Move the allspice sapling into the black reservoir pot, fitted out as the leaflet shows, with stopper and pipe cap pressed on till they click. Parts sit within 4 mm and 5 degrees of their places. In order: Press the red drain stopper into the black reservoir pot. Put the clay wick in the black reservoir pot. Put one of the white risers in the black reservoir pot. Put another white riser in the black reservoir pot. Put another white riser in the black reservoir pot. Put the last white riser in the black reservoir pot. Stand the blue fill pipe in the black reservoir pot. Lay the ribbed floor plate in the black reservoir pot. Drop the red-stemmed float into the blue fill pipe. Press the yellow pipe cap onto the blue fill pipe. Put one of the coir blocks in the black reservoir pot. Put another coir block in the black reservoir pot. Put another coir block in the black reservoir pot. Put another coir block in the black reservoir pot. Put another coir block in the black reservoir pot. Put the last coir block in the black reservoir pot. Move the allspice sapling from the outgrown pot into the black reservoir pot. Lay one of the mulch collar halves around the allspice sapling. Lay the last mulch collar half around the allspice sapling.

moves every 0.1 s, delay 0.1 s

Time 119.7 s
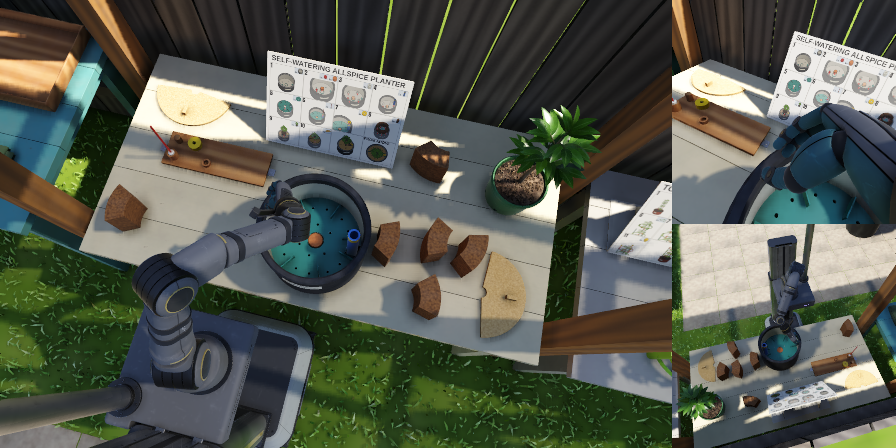C573 R451785356447585505523509597022t512522604i518556605m503557605e420701290

B526533500
B516521500
hold
hold
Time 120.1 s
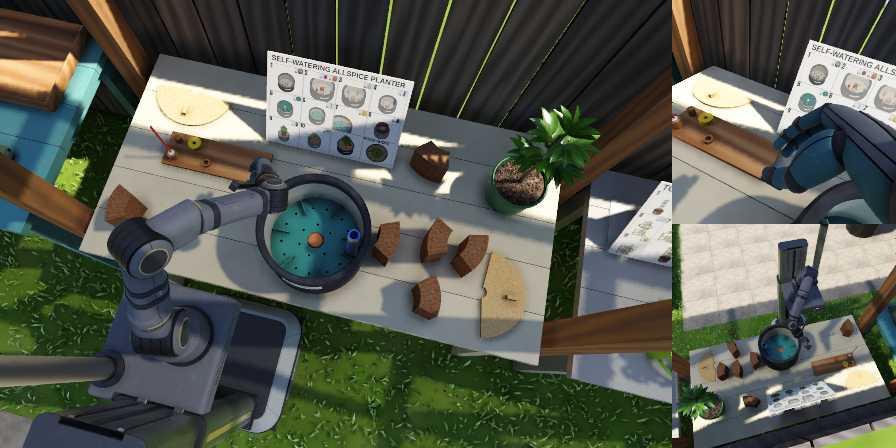C573 R441785369447585504523509597022t512522604i518556605m503557605e412701299

hold
hold
hold
hold
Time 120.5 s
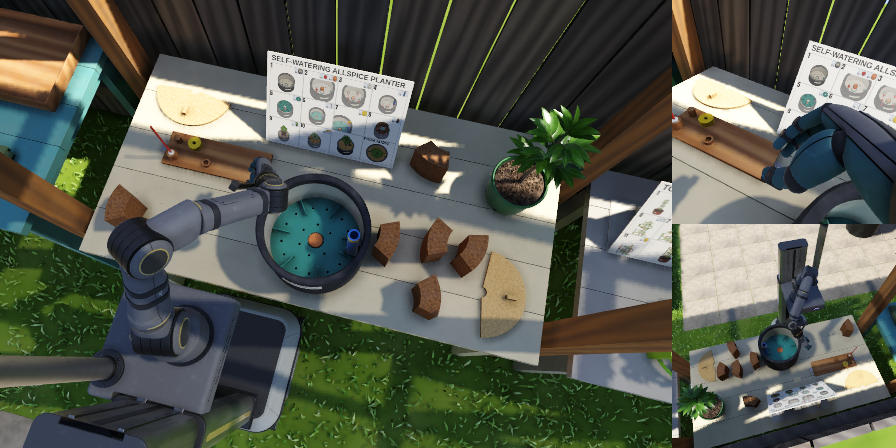C573 R441785368447585505523509597022t512522604i518556605m503557605e412701299

hold
R487499508501499502500
R473499518502498505500
R457499528504496512500
R448500534506494519500
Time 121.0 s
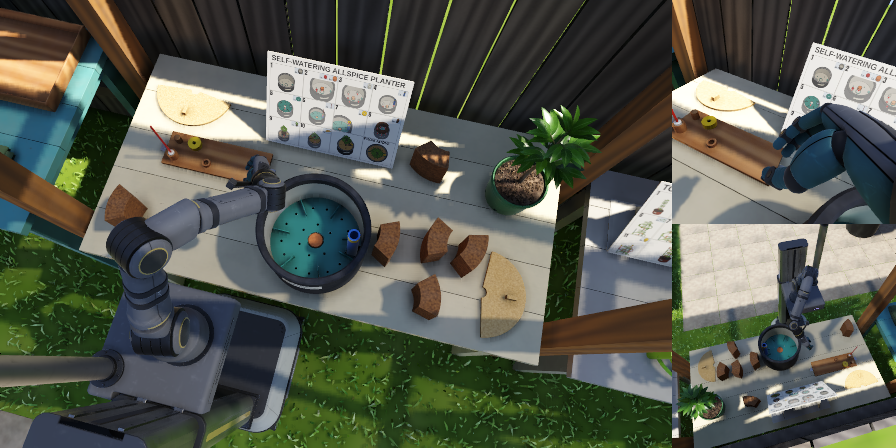C573 R436785371444583505521508597022t512522604i518556605m503557605e411702300

R443500537507492525500
R442500538507492528500
R441500538507491530500
R441500539506491531500e503531534
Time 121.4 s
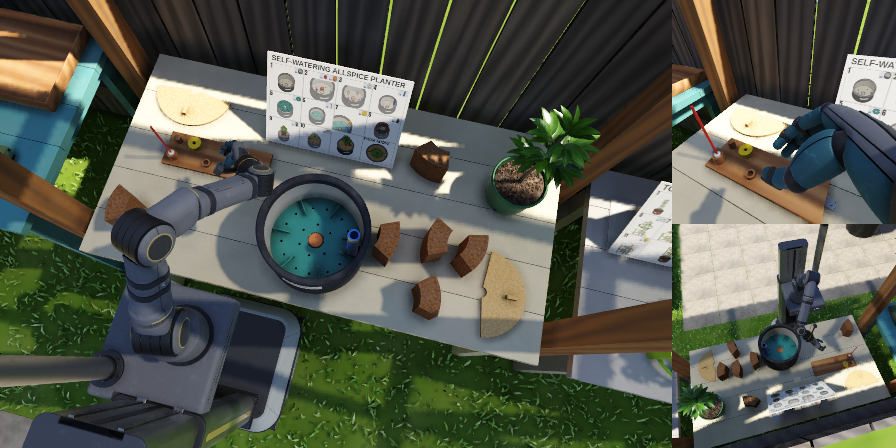C573 R417784382424565504511506599022t512522604i518556605m503557605e412708308

R441501539505491531500
R440501539504492531500
R440501539503492531500
R440503539502492530500
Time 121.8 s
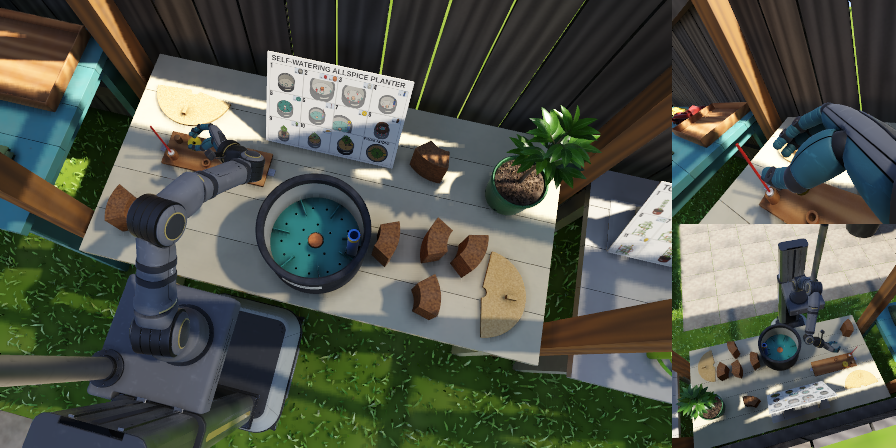C573 R396784395406535497498503600022t512522604i518556605m503557605e413720319

R445515536502492528500
R453528531501494524500
R469536520500496517500
R484535510500499509500
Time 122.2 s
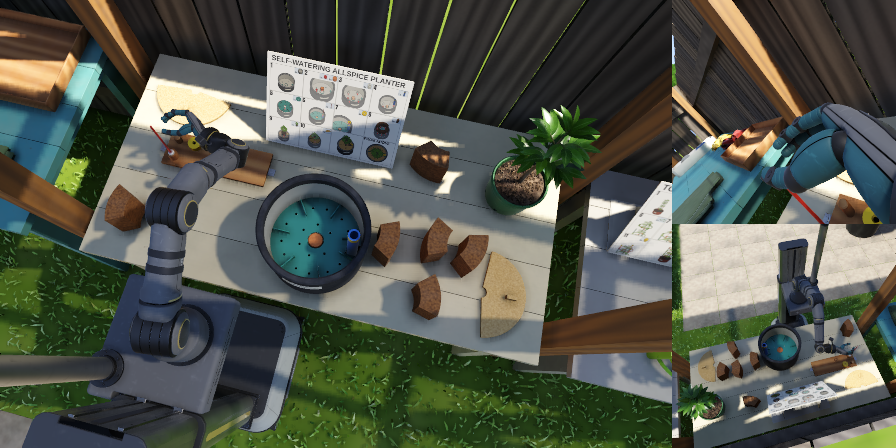C573 R378788406401505488488501599022t512522604i518556605m503557605e413740329

R495524503
R499513500
hold
hold
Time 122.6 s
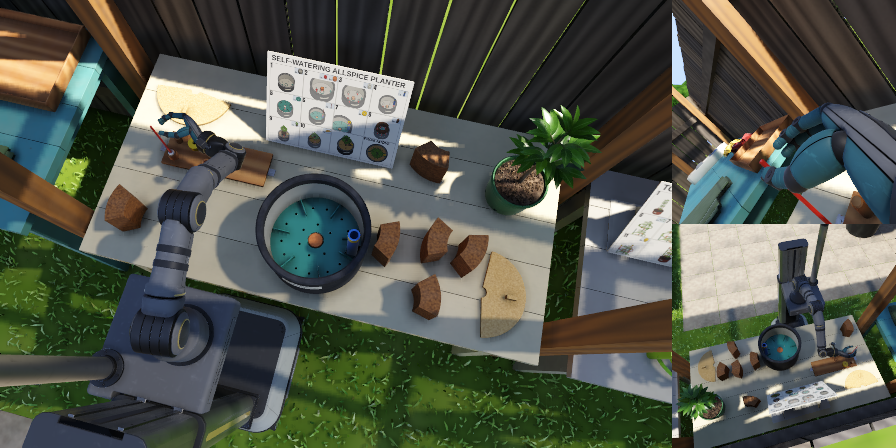C573 R375796407401500488488500599022t512522604i518556605m503557605e413746330

hold
hold
R494503501
R488505501e490504502
R484506500e490504502
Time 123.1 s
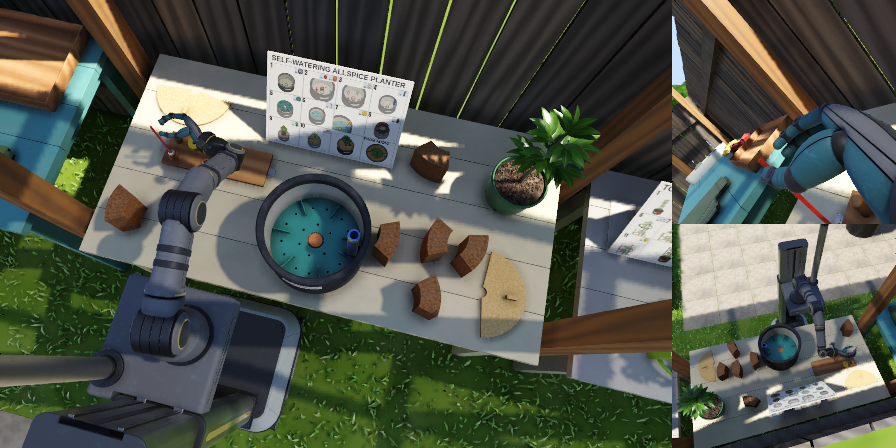C573 R374797407401500488488500599022t512522604i518556605m503557605e412747330

R485504499
R489501499
hold
hold
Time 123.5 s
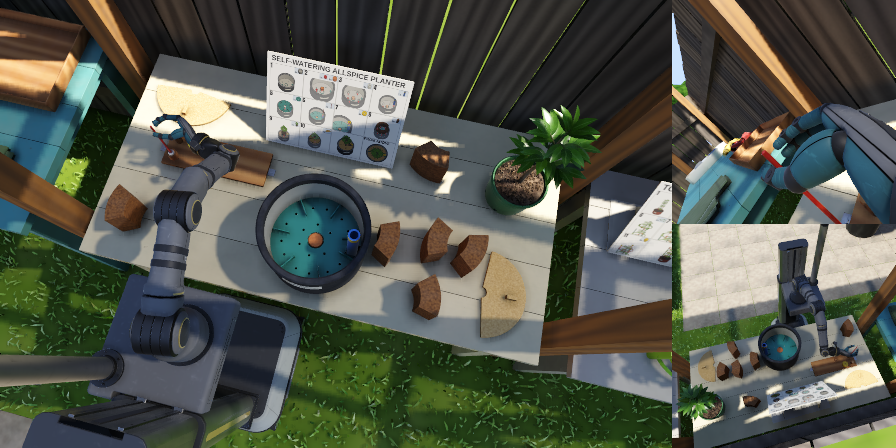C573 R369798407401500488488500599022t512522604i518556605m503557605e410747331

hold
Rt500502500i500499500m500497500
Rt500505500i500496500m500495500
Rm500495500
Rt500504500i500496500m500494500
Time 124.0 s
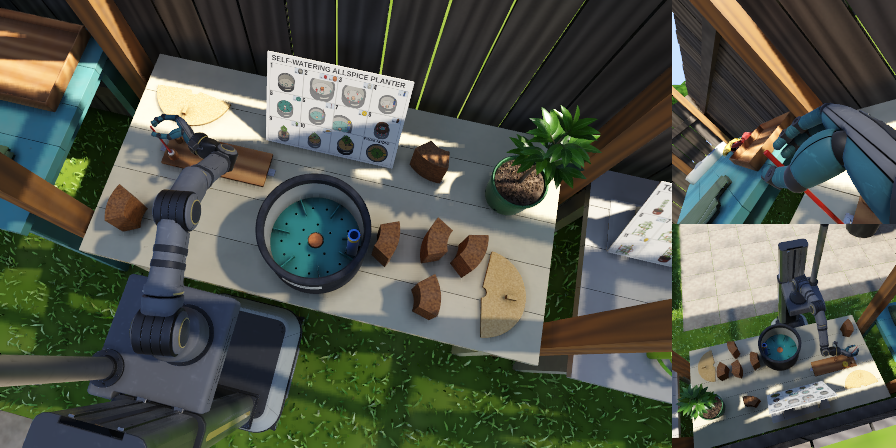C573 R369798407401500488488500599017t512525604i518554605m503554606e410747331

Rt500504500i500496500m500494500
Rt500504500i500496500m500494500
Rt500504500i500496500m500494499
Rt500504500i500496500m500494499
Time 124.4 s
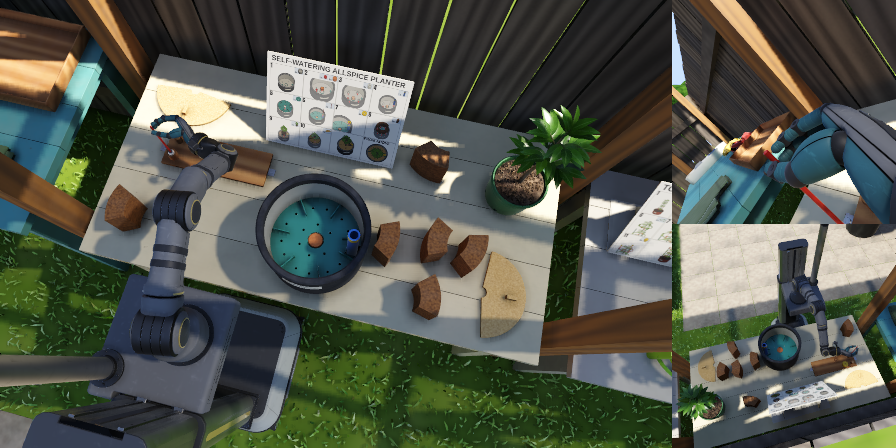C573 R369798407401500488488500599007t513529604i518549605m503547606e410747331

Rt500505500i500496500
Rt500505500i500496500m500497500
Rt500505500i500495500
Rt500502499i500499499
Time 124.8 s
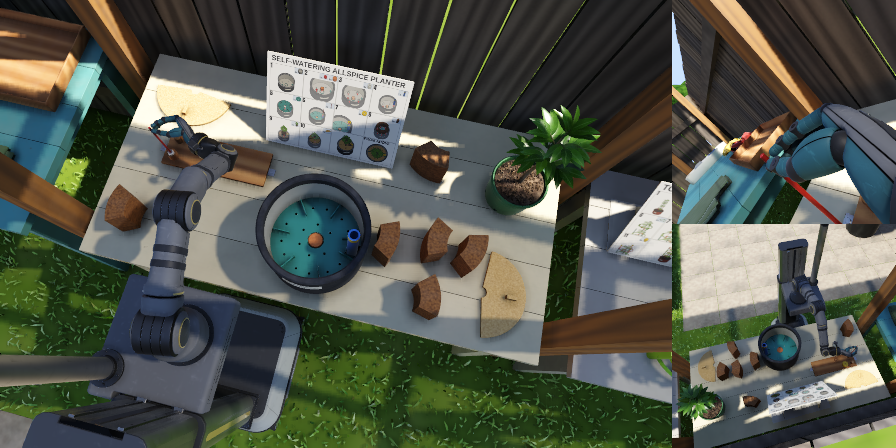C573 R369798407401500488488500599000t513534605i518545605m503542605e410747331

Rt501507497i500496498m500498499
Rt501511496i499493497m500496498
Rt501511496
hold
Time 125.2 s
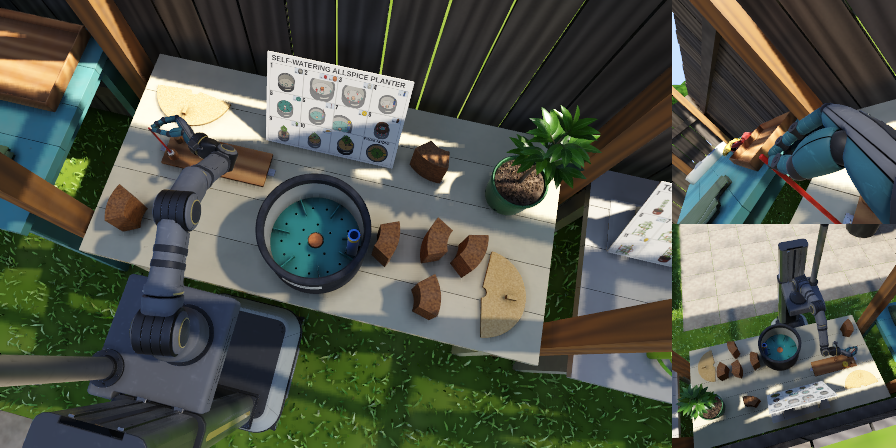C573 R369798407401500488488500599000t512537604i517544605m503540604e410747331

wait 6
Rt501507497i500495498m500499499
Rt501498499i500502499m500506500
Rt501488501i500510500m500512501
Rt500485501i500513500m500513501
Rm501511501
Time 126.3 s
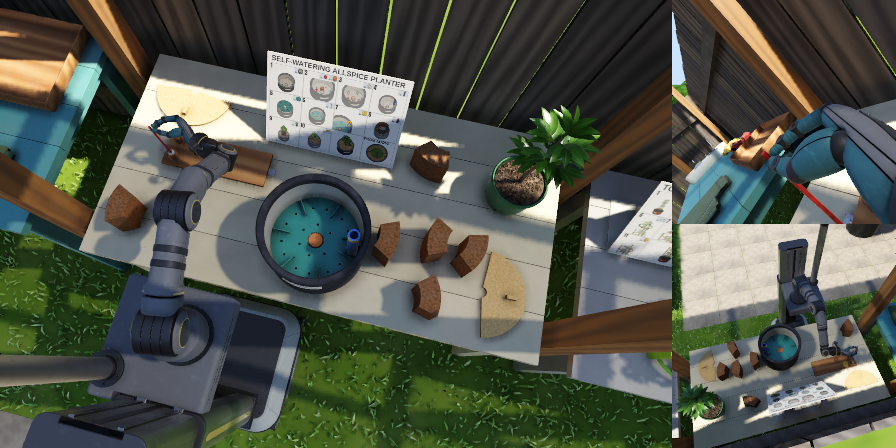C573 R369798407401500488488500599009t513529604i518551605m503550605e410747331

hold
hold
hold
hold
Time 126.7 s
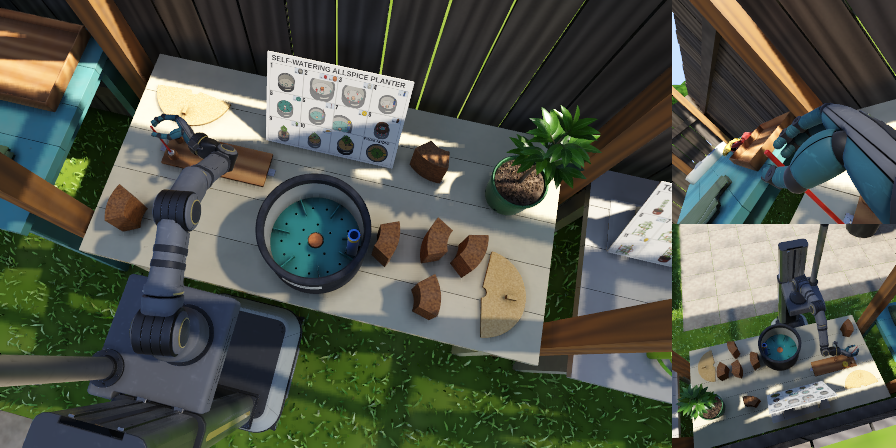C573 R369798407401500488488500599022t512522604i518557605m504556605e410747331

R501500499
hold
hold
R500499499
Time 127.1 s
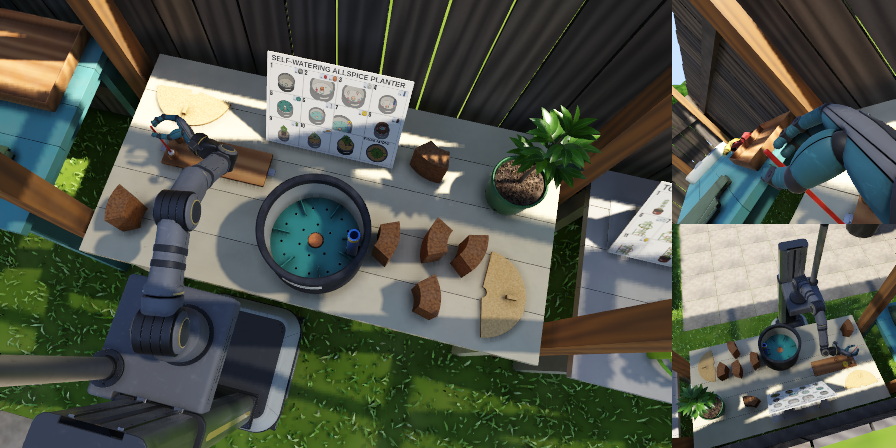C573 R369798407401500488488500599022t512522604i518557605m504556605e410747331

hold
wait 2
R499499500
R498500500
hold
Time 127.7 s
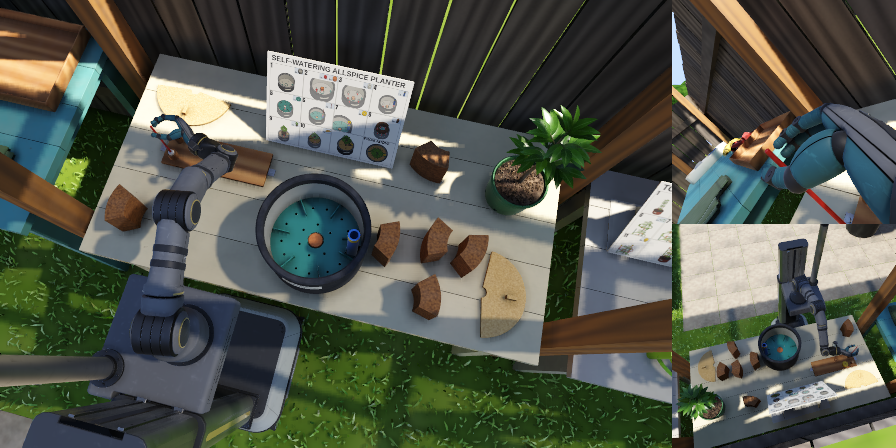C573 R369798407401500488488500599022t512522604i518557605m504556605e410747331

hold
hold
Rt500506500i500496500m500495500
hold
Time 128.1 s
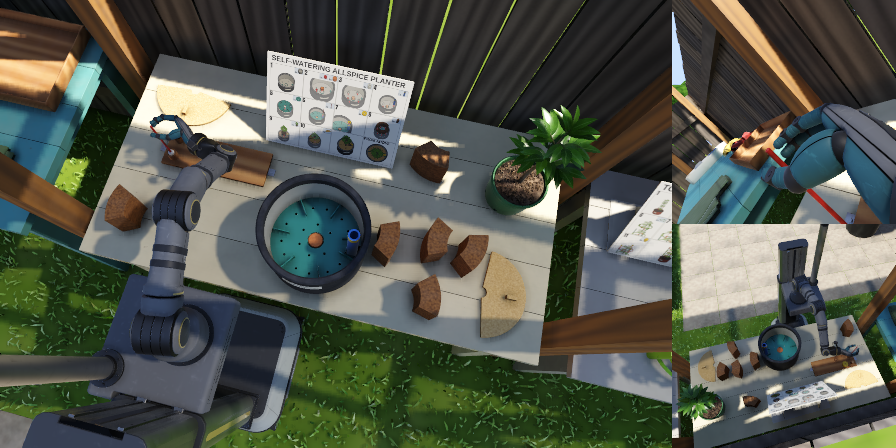C573 R368798407401500488488500599021t512523605i518556605m504556606e410747331

Rm500494500
Rt500505500i500496500m500494500
Rt500504500i500496500m500494500
Rt500504500i500496500m500494500
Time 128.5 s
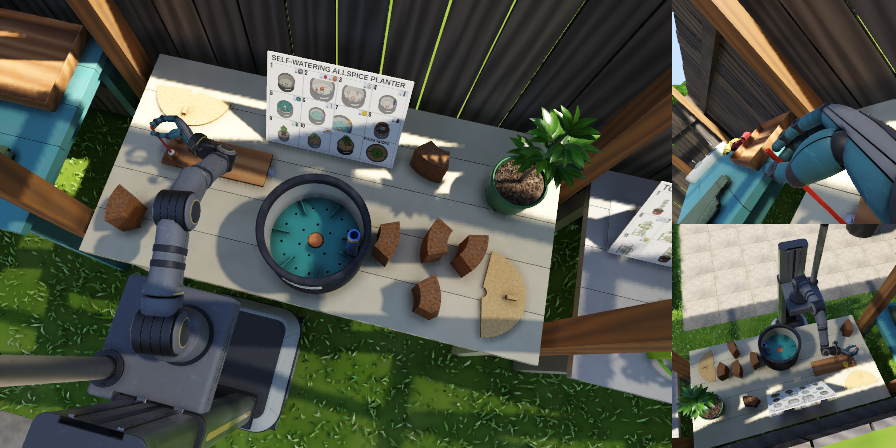C573 R368798407401500488488500599008t513529605i518551605m504548606e410747331

Rt500505500i500496500m500494499
Rt500500499i500496500m500499499
Rt500500499i500496500
R501499500500500501500i500495500
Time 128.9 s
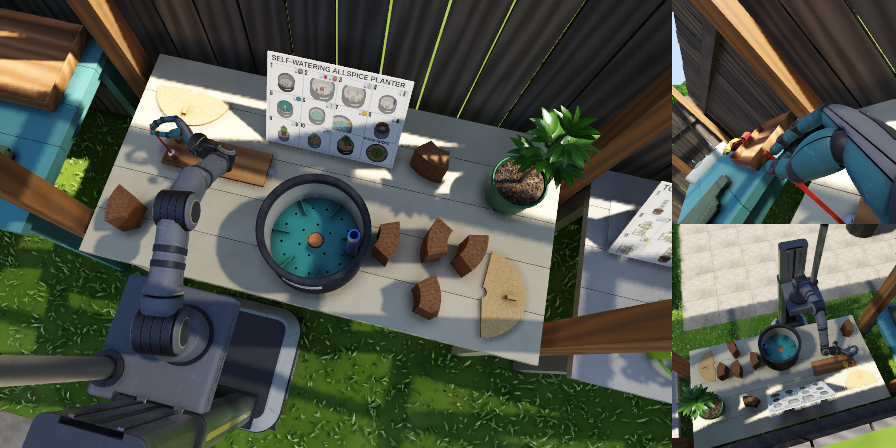C573 R368798407401500488488500599005t512530605i518547605m504546606e410747331

Ri500495500
Rt501503499i500499499
Rt501508498i499497498m500498499
Rt501512496i499495497m500496498
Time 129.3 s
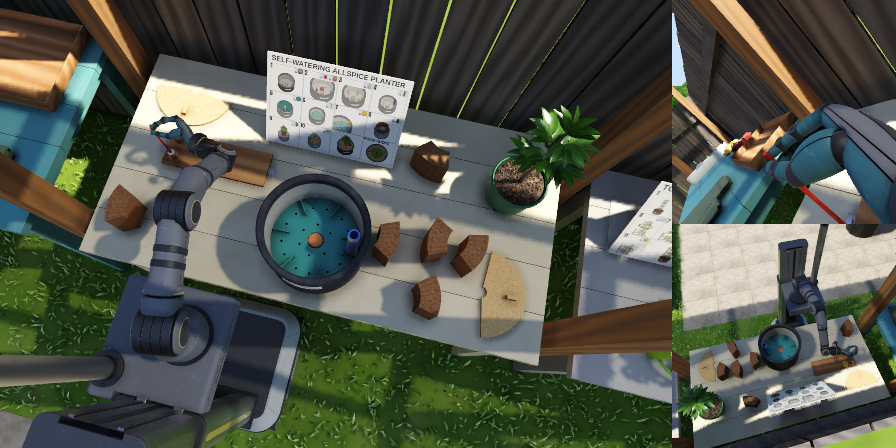C573 R368798407401499488488500599003t513530604i518545605m504546605e410747331

Rt501511497
hold
Rt501509497
hold
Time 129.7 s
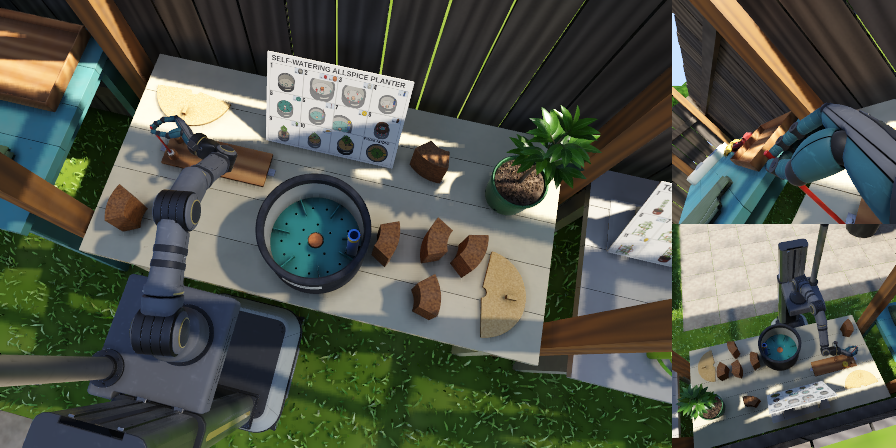C573 R368798407401499488488500599002t513531604i517545605m504546605e410747331

hold
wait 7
R500484499
R501468499
R504449498
